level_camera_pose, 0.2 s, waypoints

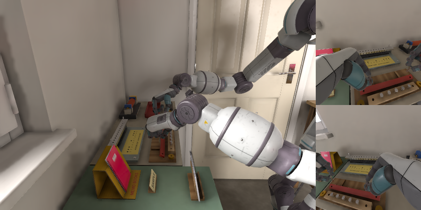R 7 391 907, -4 76 -65, -100 -1 5, 0, tips 20 44 153, 25 71 155, 9 54 84. L -2 394 709, 2 85 53, 100 1 -5, 0, tips 21 -45 153, 25 -72 155, 9 -54 86. Base. Camera 485, -1 34 94, 100 2 0
R502598477496576435400499505000t500500500i500500500m500500500 L499599427502585553600501495000t500500500i500500500m500500500 B500500500

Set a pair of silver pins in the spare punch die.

R488595478496576435400499505000t503512497i502488496m500500497 L486596428502585553600501495000t501489497i501511495m500500497
